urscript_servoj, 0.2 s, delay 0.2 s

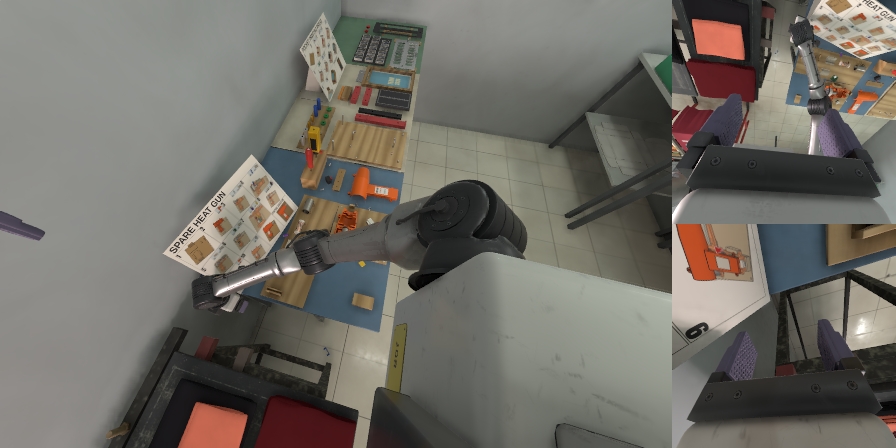R joints 37 6 -48 56 30 -81 -49, 550 -80 907, 0 0 -100, -99 11 0, 76. L joints 121 10 -95 77 120 -97 68, 505 -21 1521, 0 0 -100, 0 -100 0, 94. Torso joints 588. Base. Head -75 63. Camera 176 -61 1717, 12 -44 -89, -97 -26 0
servoj([0.6390, 0.0969, -0.8349, 0.9844, 0.5259, -1.4152, -0.8606]) # right
rq_move(49) # right
servoj([2.1177, 0.1700, -1.6579, 1.3509, 2.0957, -1.6965, 1.1906]) # left
rq_move(0) # left
set_torso([0.588])
set_base([0.000, 0.000, 0.0000])
set_head([-1.3088, 1.0959])

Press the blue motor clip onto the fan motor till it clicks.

servoj([0.6445, 0.0900, -0.8306, 0.9667, 0.5239, -1.4090, -0.8514]) # right
rq_move(50) # right
set_base([0.000, 0.000, 0.0001])
set_head([-1.3065, 1.0949])
